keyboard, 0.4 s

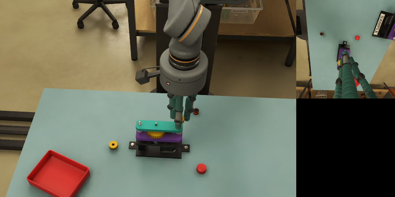R 62 720 552, 0 100 0, 75 1 -67, 23. Base. Camera 857, -2 76 65, 100 2 0

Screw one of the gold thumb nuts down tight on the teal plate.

> f9 x10
